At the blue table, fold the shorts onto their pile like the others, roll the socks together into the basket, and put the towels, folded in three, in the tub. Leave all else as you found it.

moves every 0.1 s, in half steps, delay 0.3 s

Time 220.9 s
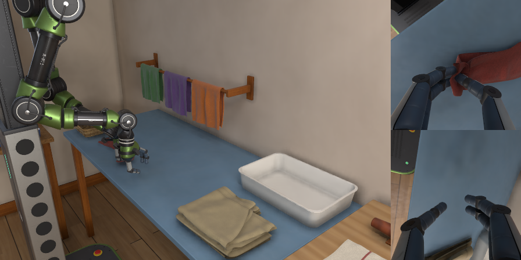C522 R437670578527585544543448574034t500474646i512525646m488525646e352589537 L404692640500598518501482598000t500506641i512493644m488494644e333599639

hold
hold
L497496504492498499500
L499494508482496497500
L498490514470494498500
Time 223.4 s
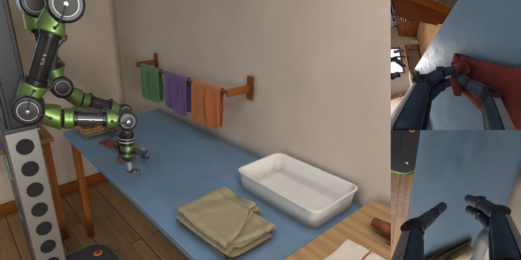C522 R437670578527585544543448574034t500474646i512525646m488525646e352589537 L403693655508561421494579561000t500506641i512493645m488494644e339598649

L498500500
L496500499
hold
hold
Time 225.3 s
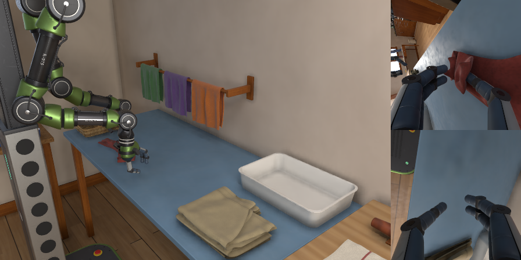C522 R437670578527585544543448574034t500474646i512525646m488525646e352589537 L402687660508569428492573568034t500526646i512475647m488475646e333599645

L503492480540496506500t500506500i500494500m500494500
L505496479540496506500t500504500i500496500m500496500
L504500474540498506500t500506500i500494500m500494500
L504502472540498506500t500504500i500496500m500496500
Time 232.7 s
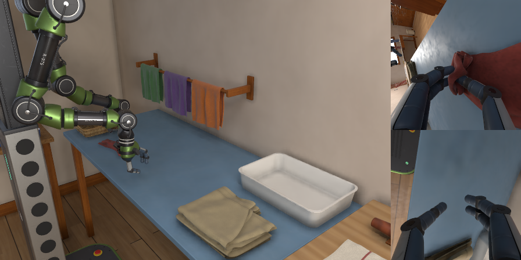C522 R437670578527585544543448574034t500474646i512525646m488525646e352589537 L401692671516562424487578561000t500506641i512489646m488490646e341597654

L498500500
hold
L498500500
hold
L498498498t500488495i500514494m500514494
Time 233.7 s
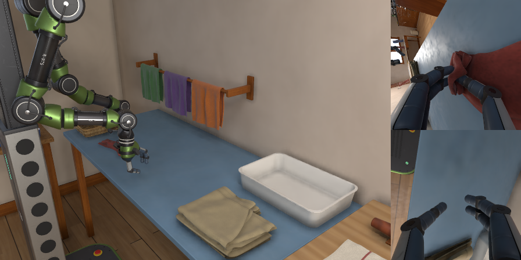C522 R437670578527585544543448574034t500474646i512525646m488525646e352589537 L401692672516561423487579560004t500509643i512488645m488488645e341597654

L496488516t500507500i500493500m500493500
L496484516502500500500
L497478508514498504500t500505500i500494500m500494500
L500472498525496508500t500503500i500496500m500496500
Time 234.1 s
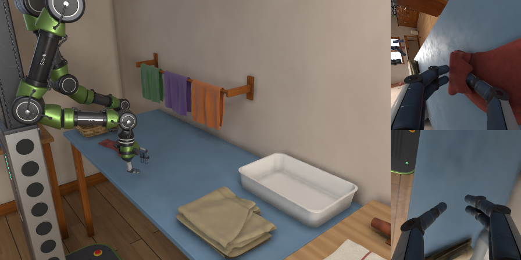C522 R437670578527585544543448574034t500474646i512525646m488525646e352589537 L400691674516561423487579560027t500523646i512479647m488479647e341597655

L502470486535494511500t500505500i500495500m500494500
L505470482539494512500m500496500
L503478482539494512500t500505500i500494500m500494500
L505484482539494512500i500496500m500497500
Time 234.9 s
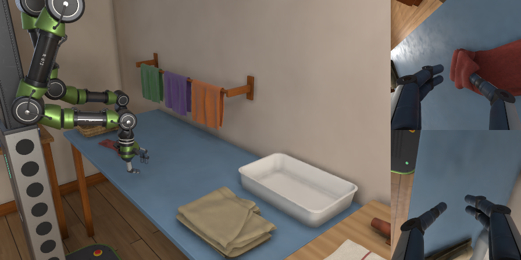C522 R437670578527585544543448574034t500474646i512525646m488525646e352589537 L401684672512586450476551583048t500533646i512468647m488468647e329599643

L507502481539494512500t500506500i500494500m500494500
L509504481539494512500t500503500i500496500m500496500
L509506483539494512500t500504500i500496500m500496500
L508508485539494512500t500502500
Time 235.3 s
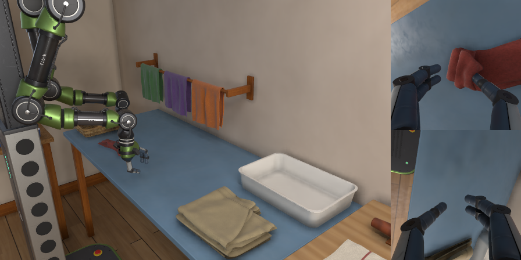C522 R437670578527585544543448574034t500474646i512525646m488525646e352589537 L402684670506596473469528591058t500538646i512463647m488463647e327599641

L506510487539494512500
L506512489537494511500
L505510491531496511500
L505508495525496508500
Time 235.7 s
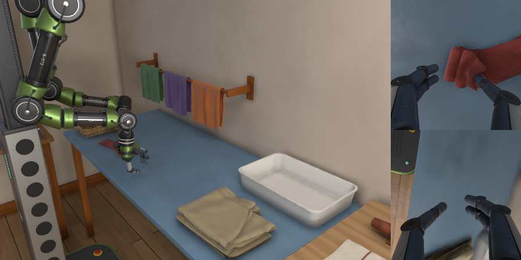C522 R437670578527585544543448574034t500474646i512525646m488525646e352589537 L403685668500600496465504594065t500542646i512460647m488460647e330599642

L503504496
hold
hold
hold
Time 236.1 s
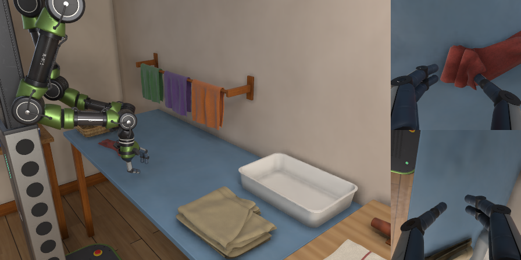C522 R437670578527585544543448574034t500474646i512525646m488525646e352589537 L404687667495599512463487592065t500542646i512460647m488459647e335599642

L498498502t500499500i500501500m500501500
L495488509506502503500t500497500i500502500m500502500
L489480517512506504500t500490498i500508499m500508499
L493480503521512507500t500495500i500505500m500505500
L499490482527516508500t500495500i500505500m500505500
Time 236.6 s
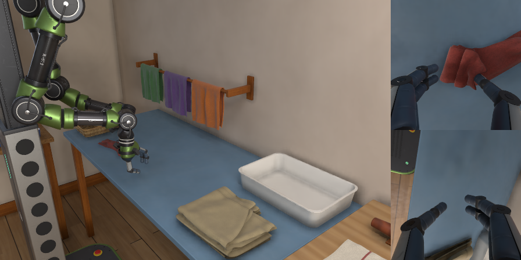C522 R437670578527585544543448574034t500474646i512525646m488525646e352589537 L404687668495599513463486592064t500541646i512460647m488460647e335599642

L504506458533520511500t500500501i500501501m500501501
L507520451533520511500t500491499i500506500m500506500
L505536462527516508500t500497500i500503500m500503500
L503546482518512505500t500493499i500506499m500506499
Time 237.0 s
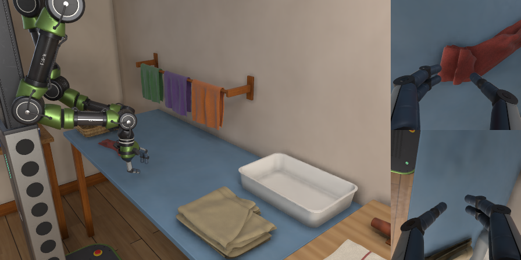C522 R437670578527585544543448574034t500474646i512525646m488525646e352589537 L404685666492596528472471591052t500535645i512466646m488466647e336599641

L498544500t500502501i500501500m500501500
L497534506502504500500t500501500
L497520508t500497500i500502500m500502500
L497510506t500497500i500504500m500504500
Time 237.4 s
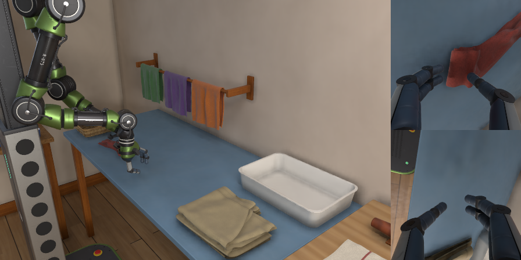C522 R437670577527585544543448574034t500474646i512525646m488525646e352589537 L404691662491591541480458588042t500529645i512470646m488470646e345598638

L495508507t500494499m500503500
L495506507t500488497i500509499m500509499
L495506509t500480493i500514496m500515496
L497506510t500482494i500514496m500514496
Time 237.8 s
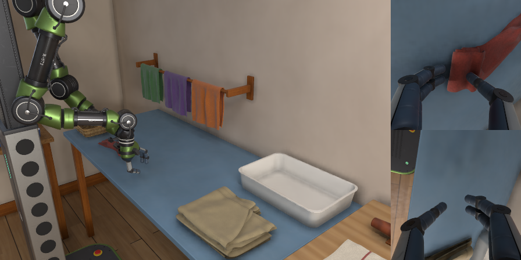C522 R437670577527585544543448574034t500474646i512525646m488525646e352589537 L405694663492591541481458589036t500527645i512474646m488474646e346597638

L499502508t500487496i500511497m500511497
L499502506t500495500i500506500m500505500
L497502504t500499501i500503501
L497502504t500498500i500503500m500504500
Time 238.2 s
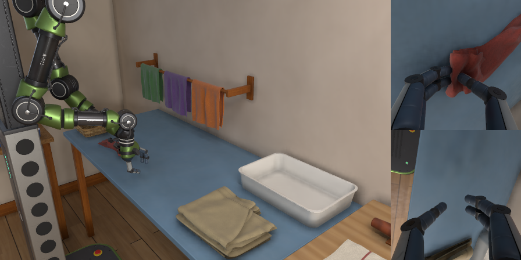C522 R437670578527585544543448574034t500474646i512525646m488525646e352589537 L404695665491591541481458589005t500509639i512487642m488487643e346597638

L497502506t500498500i500503500
L497502508t500496499i500504499m500504499
L497504508t500492498i500507498m500507498
L497504506
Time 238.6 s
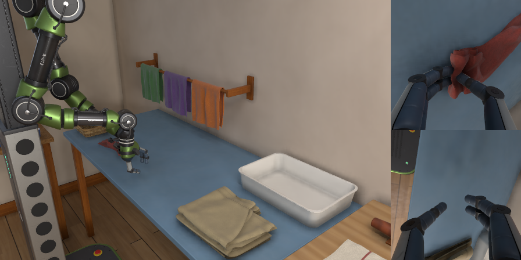C522 R437670577527585544543448574034t500474646i512525646m488525646e352589537 L404695665491591541481458589004t500509641i512488644m488488644e347597638

L497502504t500493498
Lt500495499i500505499m500505499
Lt500493498i500506498m500507498
Lt500485493i500513495m500514495
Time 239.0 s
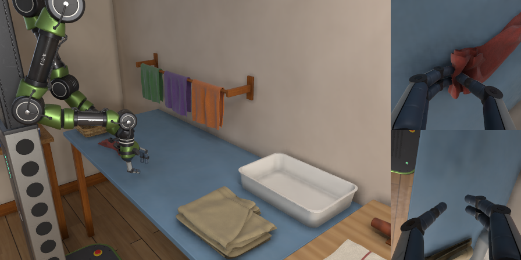C522 R437670577527585544543448574034t500474646i512525646m488525646e352589537 L404695666491591541481458589001t500508642i512490644m488489645e347597638

L498500502t500480489i500518492m500518492
Lt500480488m500518492
hold
L498500502i500517492
L498498502
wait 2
Lm500517492
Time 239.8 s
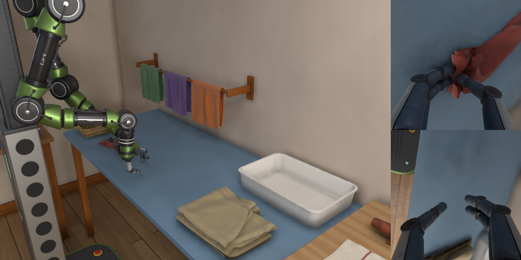C522 R437670578527585544543448574034t500474646i512525646m488525646e352589537 L404695666491591541481458589000t500507642i512491644m488491644e346597638

L498500500
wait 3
L497492504492498499500
L495484507482496495500
L494474511471492492500
L494468515463490489500
L493468517457488488500
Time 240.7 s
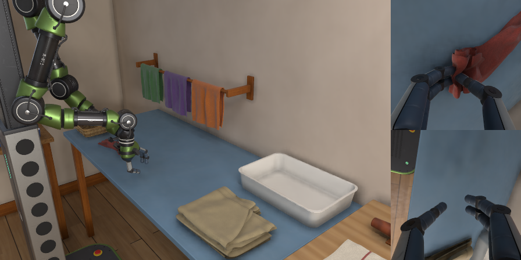C522 R437670578527585544543448574034t500474646i512525646m488525646e352589537 L404694667491592539480460589000t500507642i512491644m488491644e343598639

L491470521457488488500
L491474521457488488500
L491478523458490486500
L491482523458490484500
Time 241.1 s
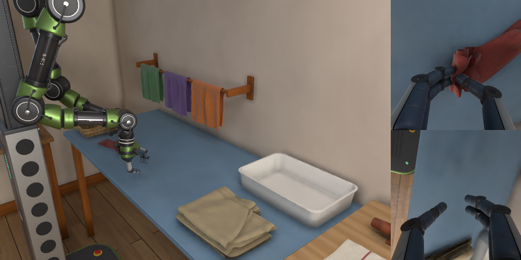C522 R437670578527585544543448574034t500474646i512525646m488525646e351589537 L403690669495598517473482595000t500506641i512491644m488491644e332599642

L488484525458488482500m500517492
L488488527458488484500
L488490529458488484500t500482490
L488496529460488482500
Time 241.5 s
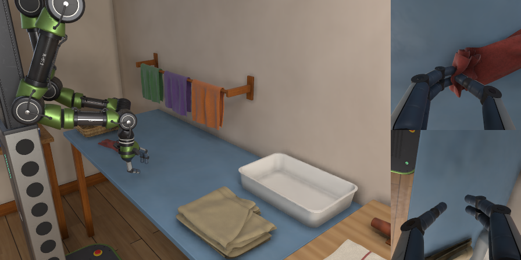C522 R437670578527585544543448574034t500474646i512525646m488525646e352589537 L401686672503600491466509594000t500506641i512491644m488491644e326599641

L488500529460488480500
L486506528460488480500t500482490
L486510530460488480500
L486516530460488480500
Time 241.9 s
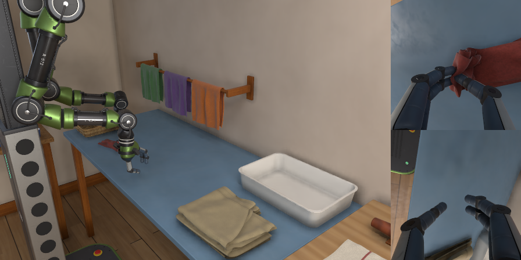C522 R437670578527585544543448574034t500474646i512525646m488525646e352589537 L400685676515593467462536585000t500506641i512491644m488491645e326599641

L486520530460488480500
L486524528462490480500
L486526526466490481500
L489524521474492484500
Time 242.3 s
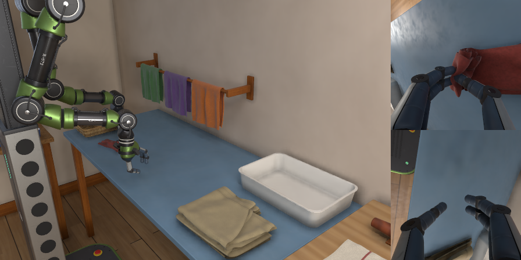C522 R437670578527585544543448574034t500474646i512525646m488525646e351589537 L398686681529580447462560571000t500505641i512491644m488491645e330599644

L492520515480494487500
L495512507
hold
hold
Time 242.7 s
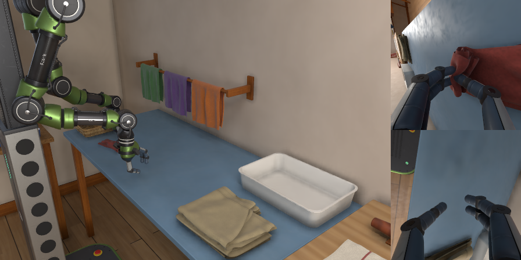C522 R437670578527585544543448574034t500474646i512525646m488525646e352589537 L396691685540565435466576555000t500505641i512491645m488491645e335598652

hold
hold
L498500500
hold
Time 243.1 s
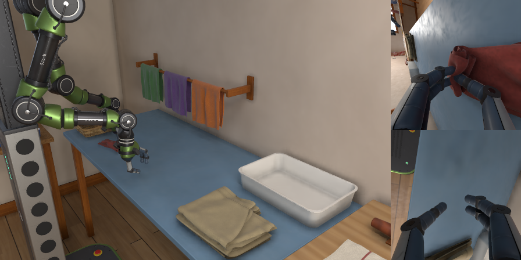C522 R437670578527585544543448574034t500474646i512525646m488525646e352589537 L396692686542561433468579552000t500505641i512491645m488491645e336598654

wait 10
L500498498t500485492i500515493m500516493
L498496500t500496498i500506497m500506497
L498494502t500510504i500495501m500495501
L495492505t500513505i500492502m500492502
L493490507t500519505i500487502m500487502
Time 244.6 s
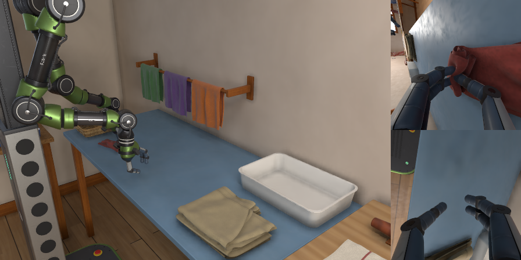C522 R437670578527585544543448574034t500474646i512525646m488525646e352589537 L396691686542562433467579552000t500505641i512491645m488491645e336598654

L492490511t500513503i500492501m500492501
L490488513t500516501i500492500m500492500
L492486513502500502500t500505500i500497500m500497500
L495478505513500508500t500504499i500494500m500494500
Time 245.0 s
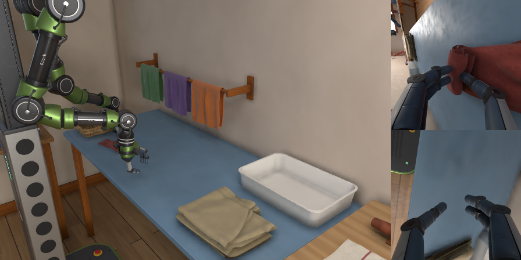C522 R437670578527585544543448574034t500474646i512525646m488525646e352589537 L395690687542562433467579552024t500522646i512480647m488480647e335598653

L501472496524502514500i500495500m500495500
L504468486534504519500t500503499i500493500m500494499
L507470483538504520500t500502500m500496500
L507474481539504522500t500504500i500494500m500494500
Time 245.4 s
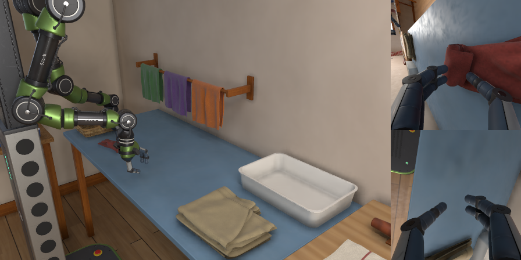C522 R437670578527585544543448574034t500474646i512525646m488525646e352589537 L394687689539567437465574557036t500528646i512475647m488475647e334599650

L507482481537502522500t500504500
L509488483537502522500t500506500i500495500m500494500
L509494483538502520500t500504500m500496500
L509496479538504520500t500505500i500495500m500495500
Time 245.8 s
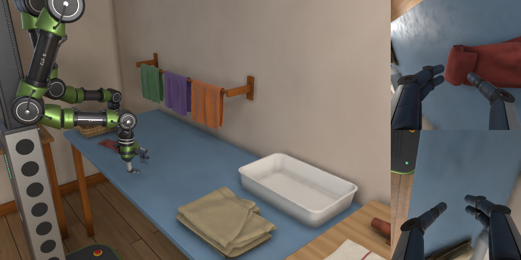C522 R437670578527585544543448574034t500474646i512525646m488525646e352589537 L395683686528584454458554573046t500532645i512469647m488469647e328599642

L509500477538504520500t500503500
L509502477537504522500
L509504479537504522500i500499500
L509506479537504522500
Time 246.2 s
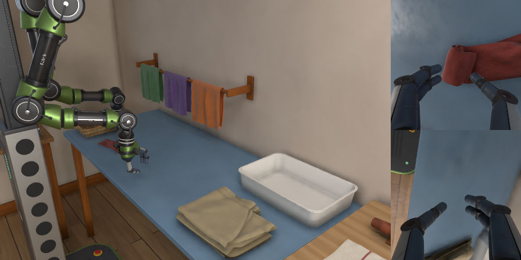C522 R437670578527585544543448574034t500474646i512525646m488525646e352589537 L396682684516595474454530583056t500537645i512464647m488464647e325599640

L509508479538504520500
L509510479540502520500
L509510477539502522500
L510510475537502522500
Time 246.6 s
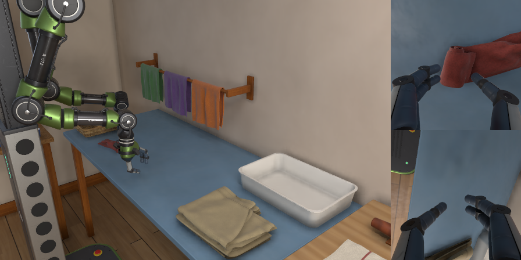C522 R437670578527585544543448574034t500474646i512525646m488525646e352589537 L398684680503600496453505588058t500538645i512463646m488463647e327599641

L510512475535504521500
L507510479532504517500
L506508485524502514500
L503504490515502508500
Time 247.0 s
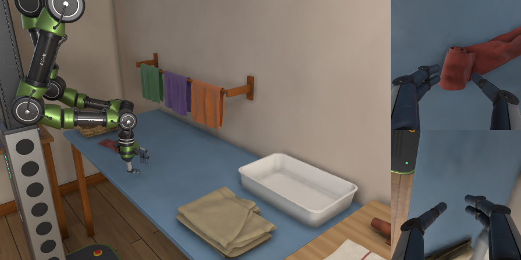C522 R437670578527585544543448574034t500474646i512525646m488525646e352589537 L399686677490598520456478587058t500538645i512463646m488463647e334599642

hold
hold
hold
L500508500506506503500t500497500i500503500m500503500
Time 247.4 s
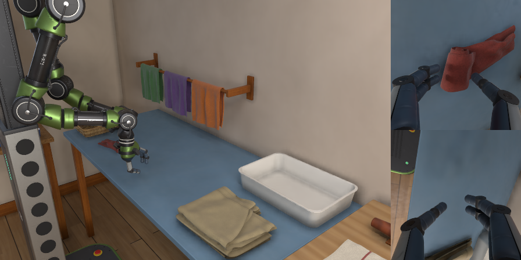C522 R437670578527585544543448574034t500474646i512525646m488525646e352589537 L400687675485594531459465584058t500538645i512463646m488463647e340598642

L502518500512512504500t500495500i500504500m500504500
L504524501517518507500t500498500i500503500m500503500
L504526499517520507500t500494499i500505499m500505499
L502526498t500501500i500500501m500500499
L500524500t500500501i500500501m500501500
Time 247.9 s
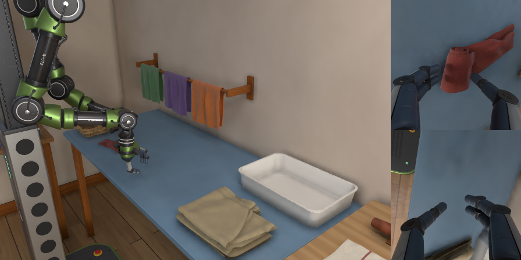C522 R437670578527585544543448574034t500474646i512525646m488525646e352589537 L400688676485592536463461585052t500535645i512466647m488466647e343598641

L498518502502502500500t500500501i500500501m500500501
L497510504t500497500i500504500m500503501
L495508505t500493499i500504500m500504500
L495508507t500487497i500509499m500508499
